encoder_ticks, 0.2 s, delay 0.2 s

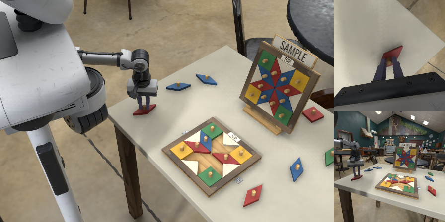R joints -109 85 102 131 -78 -84 -84, 501 236 829, 1 0 -100, -86 51 -1, 18. Torso joints 653. Base. Camera 133 -809 1921, 28 64 -71, 91 -42 -2
813,3017,3210,3543,1156,1095,1097,18,653,0,0,2048

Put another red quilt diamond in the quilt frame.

812,3022,3198,3546,1145,1089,1097,0,654,0,0,2048
